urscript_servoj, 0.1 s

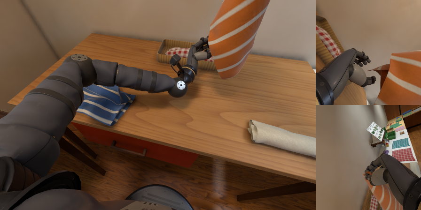R joints 138 5 -86 58 51 -112 140, 600 -106 1421, 91 1 -42, 1 -100 0, 0, tips 14 43 122, 18 55 126, 4 58 126, -13 50 122, -27 52 109. L joints 81 21 -103 94 140 62 43, 652 -62 1027, 44 -82 37, -88 -48 0, 47, tips 15 -16 124, 21 -78 125, 4 -78 125, -13 -79 121, -28 -81 110. Torso joints 580. Base. Head 15 52. Camera 123 19 1285, 60 16 -79, 26 -97 0
servoj([2.4000, 0.0935, -1.4926, 1.0104, 0.8840, -1.9506, 2.4360]) # right
rq_move(255) # right
set_thumb([0.014, 0.043, 0.122]) # right
set_index([0.018, 0.055, 0.126]) # right
set_middle([0.004, 0.058, 0.126]) # right
set_ring([-0.013, 0.050, 0.122]) # right
set_little([-0.027, 0.052, 0.109]) # right
servoj([1.4198, 0.3642, -1.8055, 1.6357, 2.4455, 1.0743, 0.7526]) # left
rq_move(130) # left
set_thumb([0.015, -0.016, 0.124]) # left
set_index([0.021, -0.078, 0.125]) # left
set_middle([0.004, -0.078, 0.125]) # left
set_ring([-0.013, -0.079, 0.121]) # left
set_little([-0.028, -0.081, 0.110]) # left
set_torso([0.580])
set_base([0.000, 0.000, 0.0000])
set_head([0.2605, 0.9071])

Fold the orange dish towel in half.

servoj([2.3979, 0.0956, -1.4925, 1.0159, 0.8839, -1.9517, 2.4399]) # right
set_thumb([0.019, 0.064, 0.112]) # right
set_index([0.019, 0.040, 0.119]) # right
set_middle([0.004, 0.048, 0.122]) # right
servoj([1.4359, 0.3212, -1.8153, 1.5905, 2.4660, 1.0790, 0.7692]) # left
rq_move(134) # left
set_index([0.021, -0.077, 0.125]) # left
set_little([-0.028, -0.080, 0.110]) # left
set_torso([0.582])
set_base([0.000, 0.000, -0.0001])
